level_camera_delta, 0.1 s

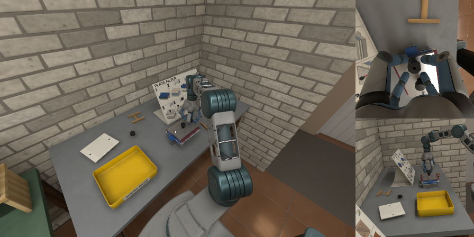R 81 595 668, 0 100 0, -27 0 -96, 48, tips 0 -34 157, 33 0 157, 0 33 157, -34 0 157. Base. Camera 704, 0 66 75, 100 0 0

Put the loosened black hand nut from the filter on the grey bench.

R500498500500556500499t500501500i500500500m500500500r500500500 B500500500
